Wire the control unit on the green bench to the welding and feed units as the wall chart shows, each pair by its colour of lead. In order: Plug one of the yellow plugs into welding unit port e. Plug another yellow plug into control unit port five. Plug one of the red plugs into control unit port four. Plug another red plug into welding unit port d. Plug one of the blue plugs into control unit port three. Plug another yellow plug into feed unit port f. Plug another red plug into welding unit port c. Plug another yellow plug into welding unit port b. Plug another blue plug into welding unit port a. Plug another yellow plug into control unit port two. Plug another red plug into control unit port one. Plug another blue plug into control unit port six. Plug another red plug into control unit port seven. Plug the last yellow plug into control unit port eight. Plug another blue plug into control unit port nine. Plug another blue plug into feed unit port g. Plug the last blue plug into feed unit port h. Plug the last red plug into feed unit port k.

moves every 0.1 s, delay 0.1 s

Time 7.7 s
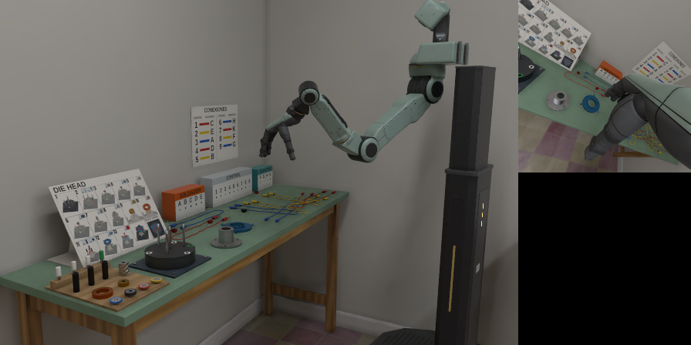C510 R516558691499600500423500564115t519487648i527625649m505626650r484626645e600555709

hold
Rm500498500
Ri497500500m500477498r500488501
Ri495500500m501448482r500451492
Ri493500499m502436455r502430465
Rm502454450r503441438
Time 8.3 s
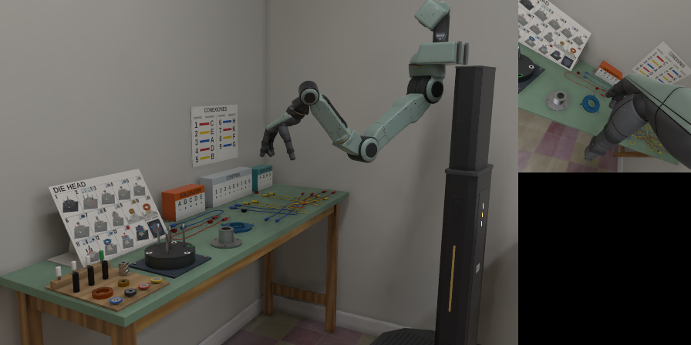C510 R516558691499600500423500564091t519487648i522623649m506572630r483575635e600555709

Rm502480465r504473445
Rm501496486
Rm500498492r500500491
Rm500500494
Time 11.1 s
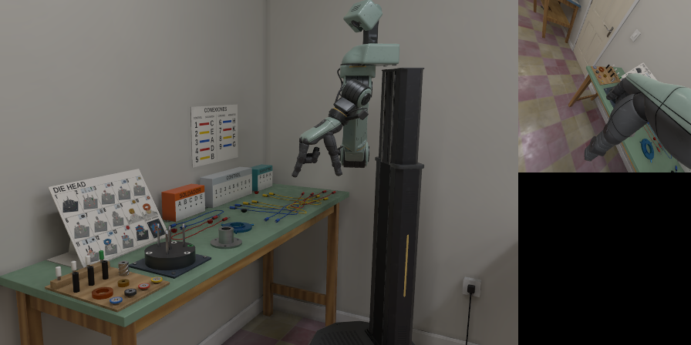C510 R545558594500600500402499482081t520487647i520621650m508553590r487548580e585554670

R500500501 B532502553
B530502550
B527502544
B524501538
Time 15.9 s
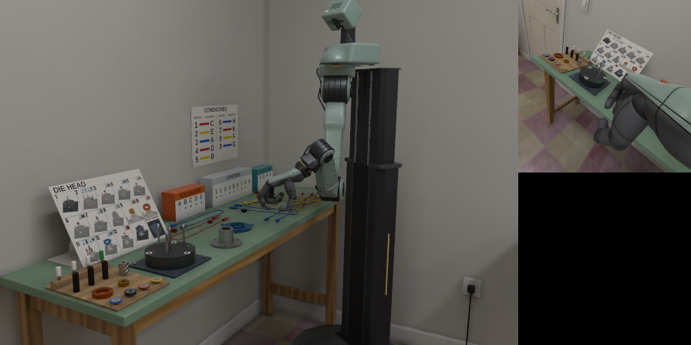C510 R509601647482596478405489530013t522534629i523579631m508553590r487548580e572598723

R474510546499515500500
R475510547499516500500
R477511547499516500500
R480511544499515501500
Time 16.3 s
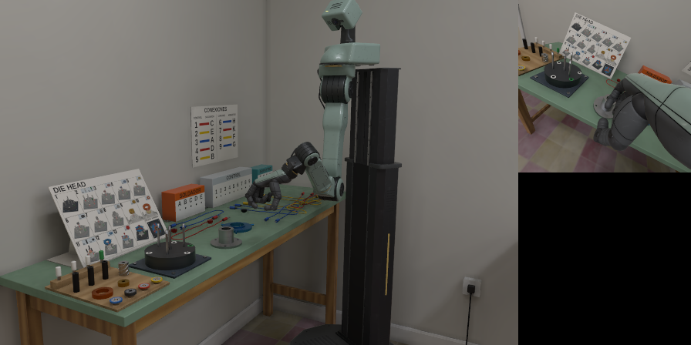C510 R498606668478595480415491551013t522534629i523579631m508553590r487548580e574599733

R488507527500510501500
R496503509
hold
hold
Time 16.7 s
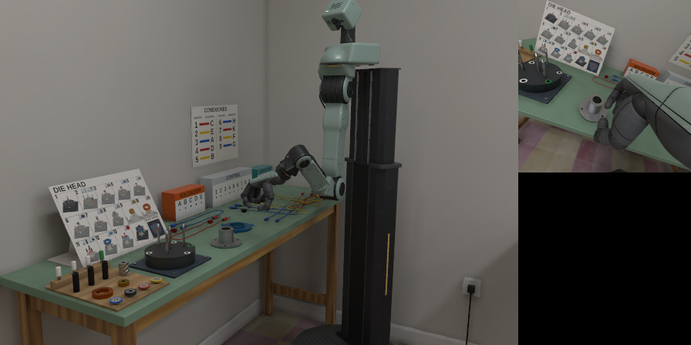C510 R495608675475595481419491558013t522534629i523579631m508553590r487548580e575599735

hold
hold
R492504522499507500500
R484510543498515500500
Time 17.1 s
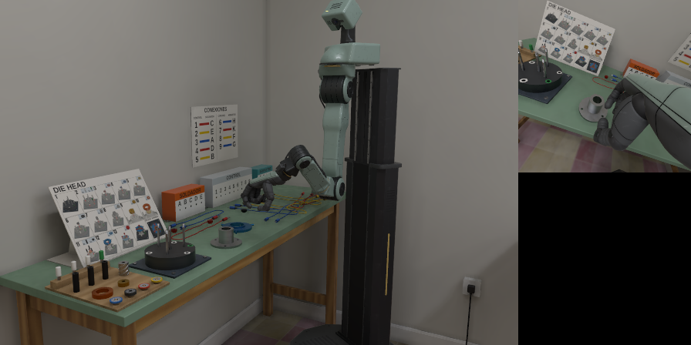C510 R493608679475595482422491562013t522534629i523579631m508553590r487548580e575599736

R482511551498517500500
R484510551498518500500
R486510552498519500500
R488509552498519501500
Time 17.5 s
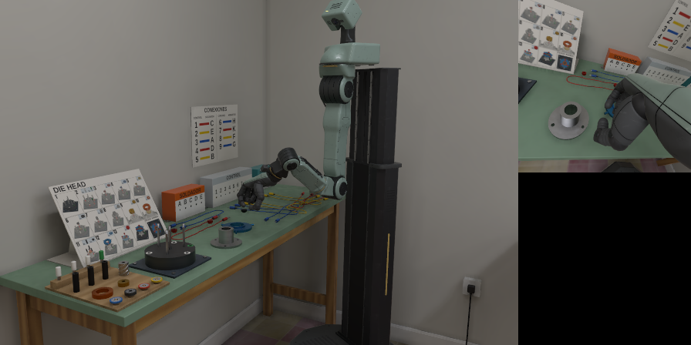C510 R486613701471595486441494581013t522534629i523579631m508553590r487548580e579600742

R490508553499519501500
R491507553499519501500
R493506553499520501500
R495506552499520501500
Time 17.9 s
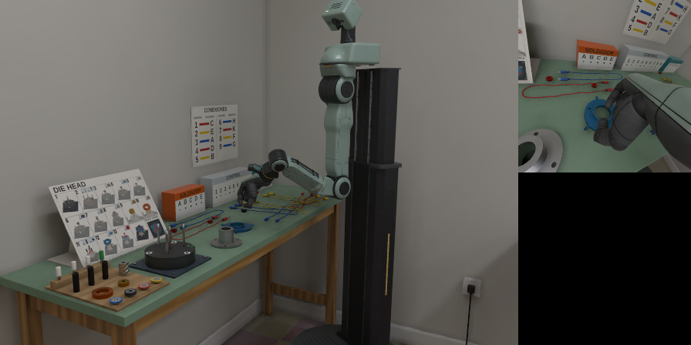C510 R482616725467594491467497594013t522534629i523579631m508553590r487548580e582600744

R498506552500519501500
R500505552500519502500
R502504552500520502500
R503503552500520502500
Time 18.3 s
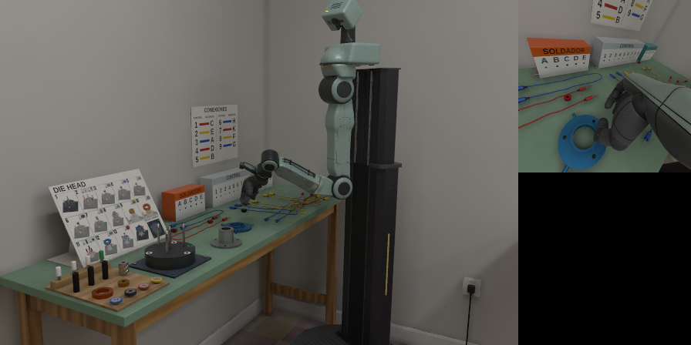C510 R482619748464593500495499600013t522534629i523579631m508553590r487548580e583600743

R505503551500519502500
R508502551500519502500
R511501552500520502500
R513501552500520503500
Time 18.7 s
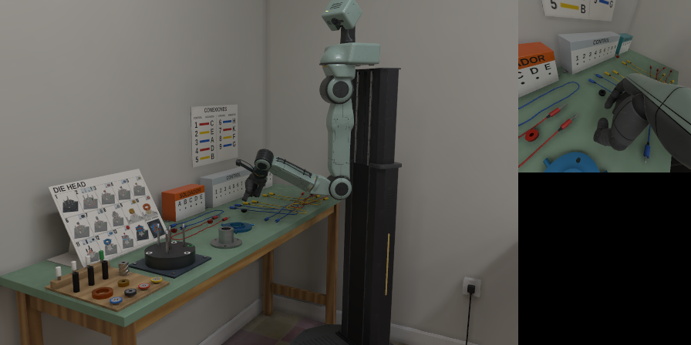C510 R485620771462592509524501597013t522534629i523579631m508553590r487548580e583600742

R515501551500519503500
R518501550500519502500
R524500548501519502500
R530499545501519502500
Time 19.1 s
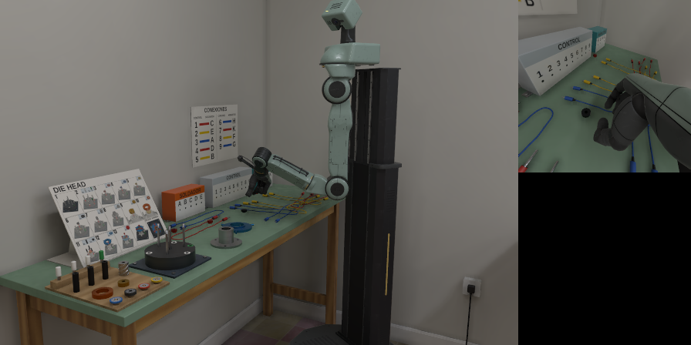C510 R493620794463591518550503586013t522534629i523579631m508553590r487548580e582600741

R537499539501518503500
R543499533502517503500
R547498528502517502500
R549498524501517502500
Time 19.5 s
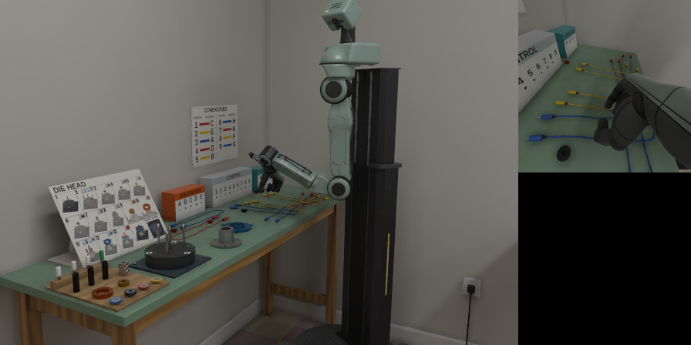C510 R511620809465589528571506571013t522534629i523579631m508553590r487548580e587599738

R548498520501517502500
R546498518501516502500
R541498516501515501500
R532498513501513501500
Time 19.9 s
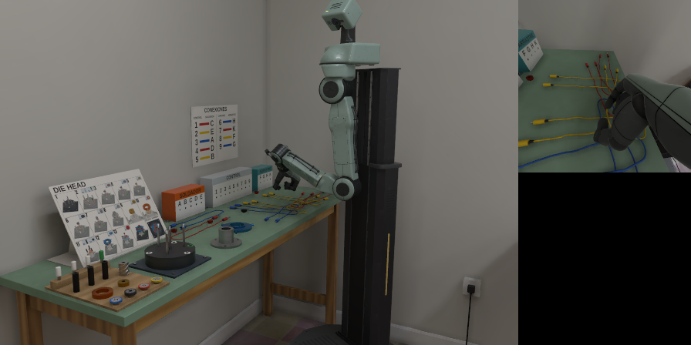C510 R532619818469588536585508552013t522534629i523579631m508553590r487548580e591598733

R518499507
hold
R500500501501501499500
hold
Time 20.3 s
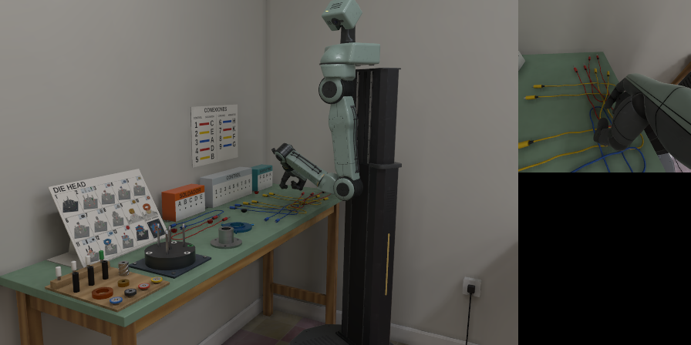C510 R536618820471588539588508547013t522534629i523579631m508553590r487548580e592598732

R500500500
hold
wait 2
R500497500
R500491500e499491500
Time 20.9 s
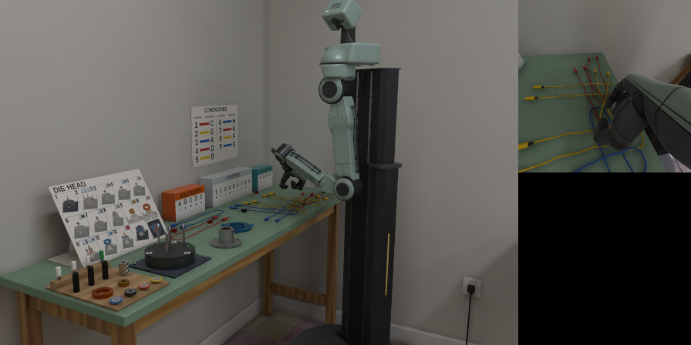C510 R536618820472588539588508547013t522534629i523579631m508553590r487548580e591598732

R500483500e500482500
R500478500e499479500
R500478500e499480501
R500481500e499480500
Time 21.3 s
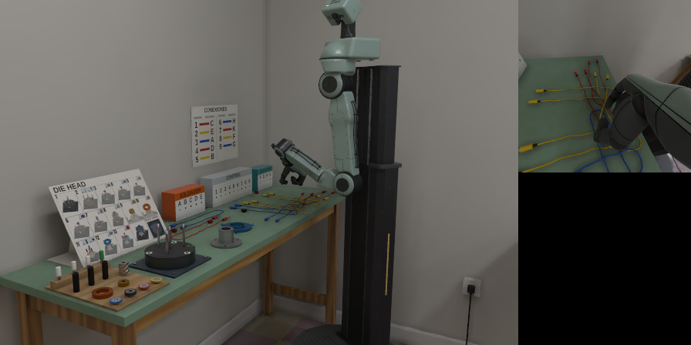C510 R536610820472587539588508547013t522534629i523579631m508553590r487548580e591590732

R500487500e501482499
R500495500e501491499
hold
hold
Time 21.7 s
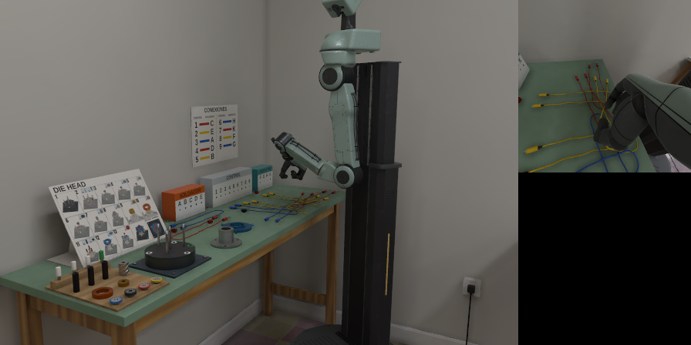C510 R536606820472588539588508547013t522534629i523579631m508553590r487548580e592586732

hold
hold
R511503508499501500500
R522507516499503500500
